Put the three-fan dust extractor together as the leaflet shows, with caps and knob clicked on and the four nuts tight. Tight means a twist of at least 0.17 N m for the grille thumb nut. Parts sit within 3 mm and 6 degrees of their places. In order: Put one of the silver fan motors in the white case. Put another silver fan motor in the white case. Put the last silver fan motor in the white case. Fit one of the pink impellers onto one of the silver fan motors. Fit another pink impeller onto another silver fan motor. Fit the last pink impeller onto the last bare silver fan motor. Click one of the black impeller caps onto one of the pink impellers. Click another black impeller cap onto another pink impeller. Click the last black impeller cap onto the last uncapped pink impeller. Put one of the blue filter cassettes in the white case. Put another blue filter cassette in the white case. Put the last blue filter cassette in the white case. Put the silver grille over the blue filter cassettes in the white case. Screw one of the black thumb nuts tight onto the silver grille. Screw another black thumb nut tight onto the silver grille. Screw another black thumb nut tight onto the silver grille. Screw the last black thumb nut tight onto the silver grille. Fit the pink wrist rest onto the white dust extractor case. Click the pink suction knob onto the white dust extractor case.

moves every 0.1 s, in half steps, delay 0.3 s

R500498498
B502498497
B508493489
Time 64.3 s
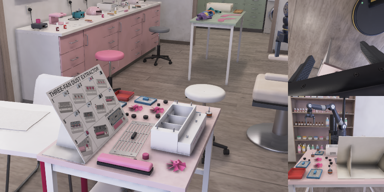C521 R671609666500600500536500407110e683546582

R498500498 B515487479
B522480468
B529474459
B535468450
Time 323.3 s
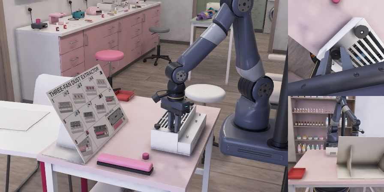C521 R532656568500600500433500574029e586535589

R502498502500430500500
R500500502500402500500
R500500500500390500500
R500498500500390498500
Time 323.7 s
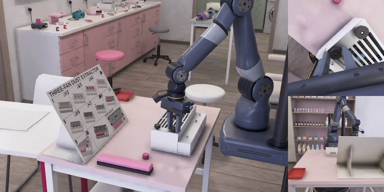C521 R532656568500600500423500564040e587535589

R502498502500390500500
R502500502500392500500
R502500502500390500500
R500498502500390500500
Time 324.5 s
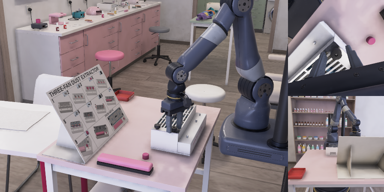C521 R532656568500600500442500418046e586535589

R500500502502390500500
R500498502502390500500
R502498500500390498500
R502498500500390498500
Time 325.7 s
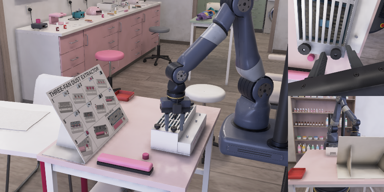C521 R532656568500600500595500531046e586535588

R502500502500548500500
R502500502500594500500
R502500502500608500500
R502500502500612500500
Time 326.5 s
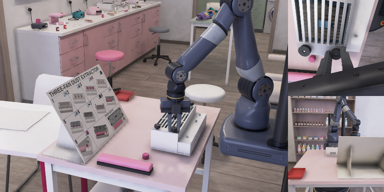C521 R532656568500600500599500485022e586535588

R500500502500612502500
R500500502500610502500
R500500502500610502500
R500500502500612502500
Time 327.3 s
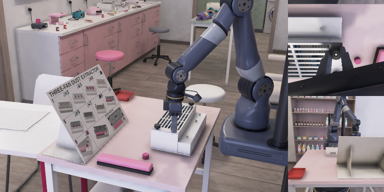C521 R532656568500600500474500404022e586535588

R500500502500610502500
R500500502500610502500
R501500504500610502500
R501500504500612502500
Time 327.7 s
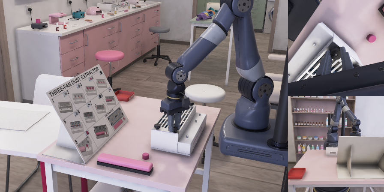C521 R532656568500600500411500455022e586535588

R501500504500610502500
R503500504500588500500
R503500504502542500500
hold
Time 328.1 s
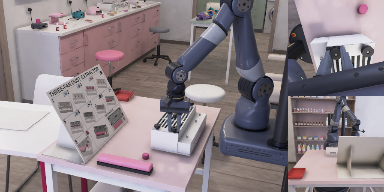C521 R532656568500600500407500536022e586535589

hold
R503500504500500500515
R503500504500500500508
hold
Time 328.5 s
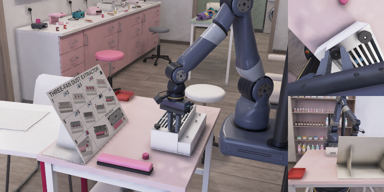C521 R532656568500600500421500561022e586535589

hold
R500498500500492500516
R500498500500454500500
R500500502500412500500
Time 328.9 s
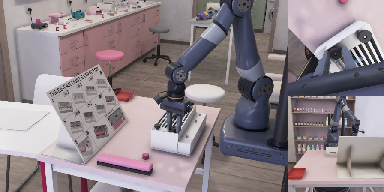C521 R532656568500600500421501561030e586535589

R502500502500392500500
R502500502500390500500
R500498502500390500500
R500498502500390500500
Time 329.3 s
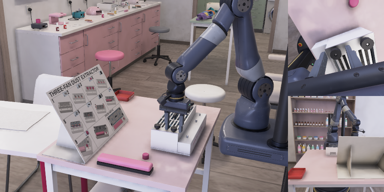C521 R532656568500600500405500531046e586535589

R502498502500390500500
R502500500500390500500
R500500500500390500500
R500500502500390500500
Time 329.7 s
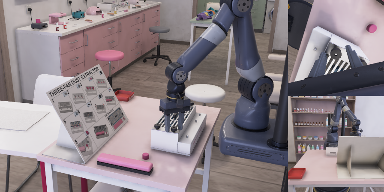C521 R532656568500600500418500443046e586535588

R500498502500390498500
R502498502500390498500
R502500502500390500500
R502500502500392500500
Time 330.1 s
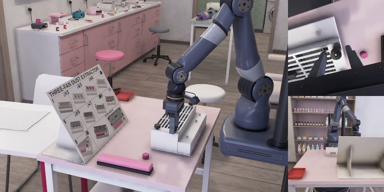C521 R532656568500600500488500401046e586535588

R500498502500390500500
R500498502500390500500
R500498502500390500500
R502500502500390500500
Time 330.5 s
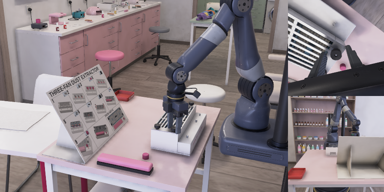C521 R532656568500600500557500418046e586535588

R502500502500388500500
R500498502500390500500
R500498500500390500500
R500500500500396500467
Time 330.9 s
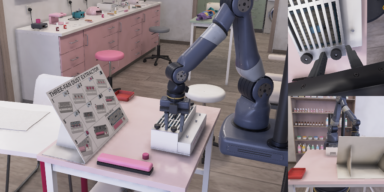C521 R532656568500600500599500487046e586535589

R502500502500412500500
R502498502500444500500
R500498502500514500500
R500500502500578500500
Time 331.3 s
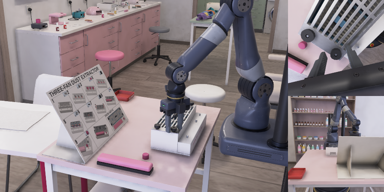C521 R532656568500600500578500563045e586535588

R500500502500606500500
R502500502500612500500
R502500502500612500500
R502500502500612500500
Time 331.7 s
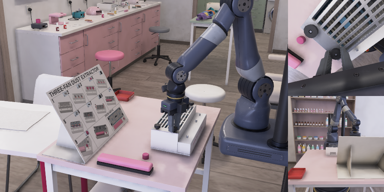C521 R532656568500600500580500560022e586535589

R500500502500610500500
R500500502500612500500
R502500502500610502500
R502500502500612502500
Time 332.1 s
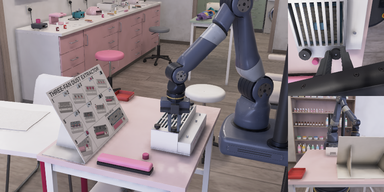C521 R532656568500600500598500481022e586535588

R502500502500612500500
R502500502500612500500
R502500502500610500500
R502500502500610500500
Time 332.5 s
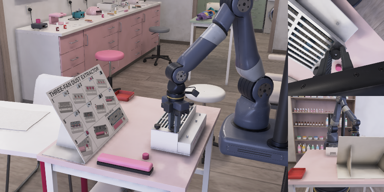C521 R532656568500600500552500414022e586535588

R502500502500610500500
R502500502500610500500
R502500502500610500500
R502500502500610500500
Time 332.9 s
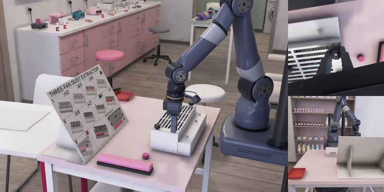C521 R532656568500600500460500408022e586535589

R502500502500610500500
R502500502500612500500
R502500502500612500500
R502500502500604500500
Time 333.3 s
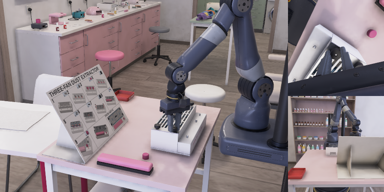C521 R532656568500600500409500458022e586535588

R500500502500564500500
R500500502500524500500
hold
hold
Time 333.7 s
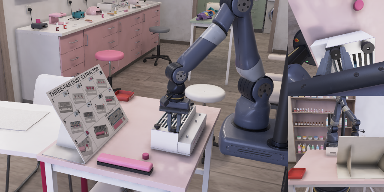C521 R532656568500600500409500542022e586535588

R502500502500502500515
R502500502500502500514
R500500502
hold
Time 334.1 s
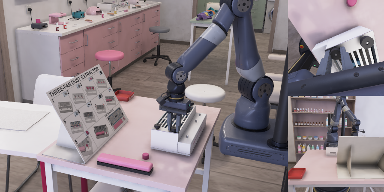C521 R532656568500600500411500546022e586535588

hold
hold
hold
hold
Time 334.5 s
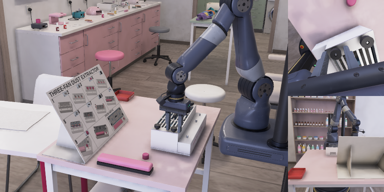C521 R532657568500600500411500547037e586535588

hold
R502482502
R500466498500498500500
R487468484500486500500
R473480466500472500500
R461496453500450500500
R456508448500432500524
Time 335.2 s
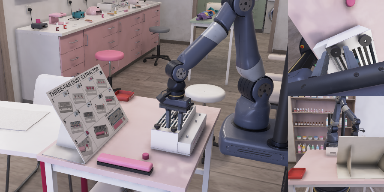C521 R532652567500600500411500545036e588534589

R456514450500422500500
R460514451500420500500
R463514453500420500500
R463514455500420500500
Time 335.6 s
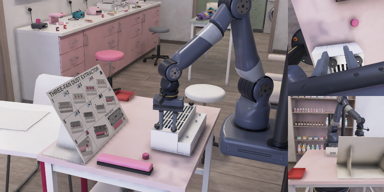C521 R524652558500600500401500512040e583537585

R461514457498420500500
R461516455498420500500
R458520450500422500500
R458522448500426500500
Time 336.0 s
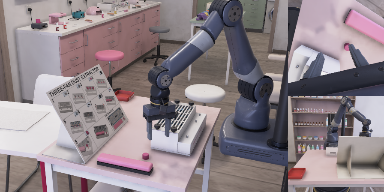C521 R514655547500600501415501447060e572545576

R465526457498444500500
R475528469498468500500
R487518484500486502500
R497504494500496502500
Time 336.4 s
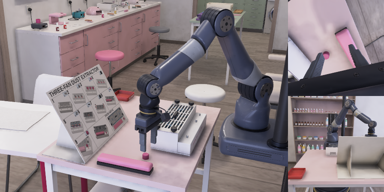C521 R505660535500600501457501410060e564553569

hold
hold
R485504508
R468512513
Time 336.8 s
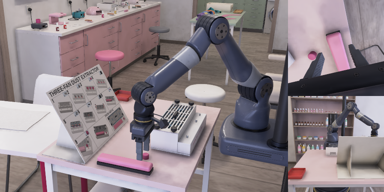C521 R502664532500600501467501406060e562556567

R462514516
R464514516
R464512514
R464514514
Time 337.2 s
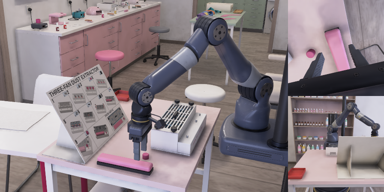C521 R499665533500600500467500406060e560558568

R464514514498500500500
R466512513
R479508511
R494506503
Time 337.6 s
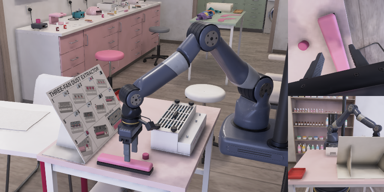C521 R489669537500600500467500406060e553565568

R502516500
R502526500
R502518502
hold
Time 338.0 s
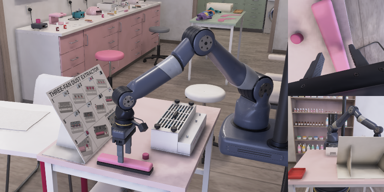C521 R485671538500600500467500406060e550567569

R502498502
hold
R502498502500500500471
hold
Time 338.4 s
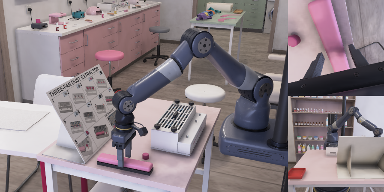C521 R485674538500600500467500406060e550569568

hold
hold
hold
hold
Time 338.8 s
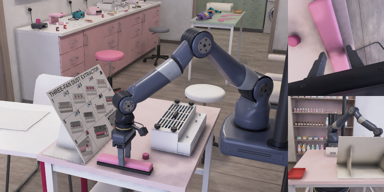C521 R485674538500600500467500406042e550569568

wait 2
R502478502
R504454501
R511426508500496500500
R518416513502492500500
R516440512
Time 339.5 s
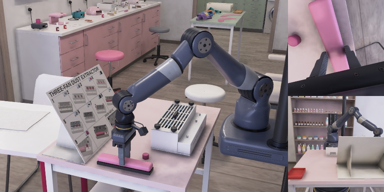C521 R485673538500600500467500406041e550568569

hold
R502498502
hold
R505492505500496500500
